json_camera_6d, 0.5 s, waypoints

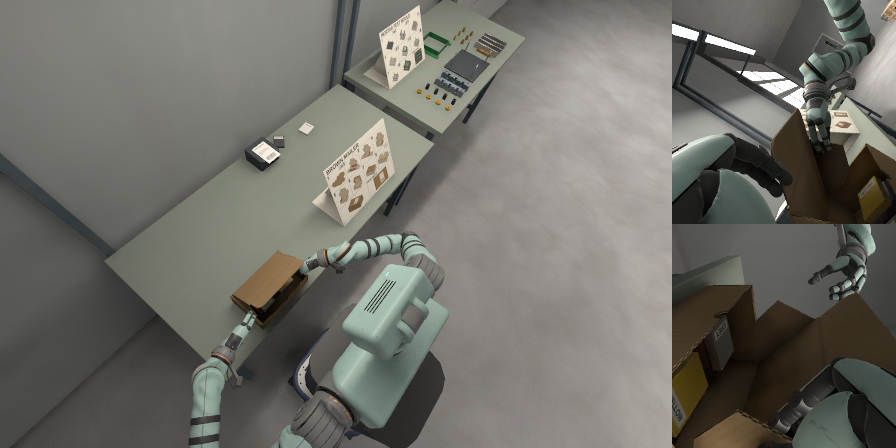R -155 151 1179, -69 -3 72, -66 43 -61, 0, tips 12 24 104, 19 35 103, 4 38 104. L -277 314 1011, 1 -13 99, -50 86 11, 46, tips 13 -10 104, 17 -69 105, 4 -68 105. Base. Camera 2045, 11 -48 -87
{"right": {"position": [-0.155, 0.151, 1.179], "rotation": [0.297, 0.900, 0.319, -0.662, 0.434, -0.611], "gripper": 0.000, "thumb": [0.012, 0.024, 0.104], "index": [0.019, 0.035, 0.103], "middle": [0.004, 0.038, 0.104]}, "left": {"position": [-0.277, 0.314, 1.011], "rotation": [0.867, 0.495, 0.060, -0.499, 0.859, 0.115], "gripper": 0.046, "thumb": [0.013, -0.010, 0.104], "index": [0.017, -0.069, 0.105], "middle": [0.004, -0.068, 0.105]}, "base": [0.000, 0.000, 0.000]}

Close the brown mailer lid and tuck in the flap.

{"right": {"position": [-0.156, 0.152, 1.181], "rotation": [0.303, 0.899, 0.318, -0.662, 0.438, -0.608], "gripper": 0.000, "thumb": [0.016, 0.036, 0.101], "index": [0.016, 0.029, 0.100], "middle": [0.004, 0.038, 0.103]}, "left": {"position": [-0.281, 0.298, 0.988], "rotation": [0.858, 0.476, -0.192, -0.394, 0.850, 0.349], "gripper": 0.047, "thumb": [0.013, -0.009, 0.104], "index": [0.017, -0.068, 0.105], "middle": [0.004, -0.068, 0.105]}, "base": [0.000, 0.000, 0.000]}
